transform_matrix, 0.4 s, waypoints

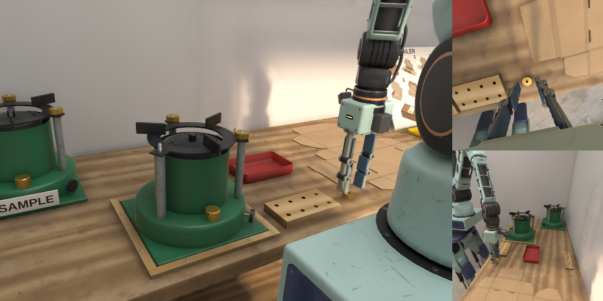R 355 -251 44, -1 0 -100, 1 -100 0, 40. Base. Camera -112 361 398, 79 -48 -39, -50 -87 5
matrix: 1.000 0.010 -0.008 0.355 0.010 -1.000 -0.003 -0.251 -0.008 0.003 -1.000 0.044; gripper: 0.040
base: 0.000 0.000 0.000

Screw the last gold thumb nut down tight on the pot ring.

matrix: 1.000 0.009 -0.007 0.355 0.009 -1.000 -0.004 -0.251 -0.007 0.004 -1.000 0.028; gripper: 0.011
